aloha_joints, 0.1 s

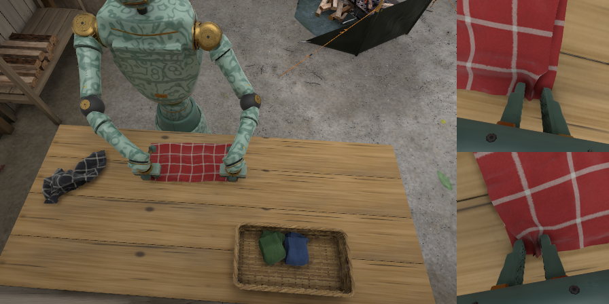R joints 72 -1 -84 51 101 -99 82, 539 2 796, -11 -1 -99, -1 100 -1, 22. L joints 44 39 -34 76 91 -119 56, 524 366 797, -9 -1 -100, 0 100 -1, 23. Torso joints 329. Base. Camera 988 364 1900, -48 -2 -88, -6 100 1
[0.767, 0.680, -0.600, 1.323, 1.582, -2.074, 0.978, 0.21, 1.261, -0.021, -1.472, 0.893, 1.755, -1.727, 1.439, 0.20, 0.329, 0.000, 0.000, 0.000]

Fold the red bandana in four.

[0.770, 0.682, -0.599, 1.318, 1.586, -2.077, 0.980, 0.25, 1.262, -0.011, -1.472, 0.903, 1.756, -1.733, 1.439, 0.26, 0.329, 0.000, 0.000, 0.000]
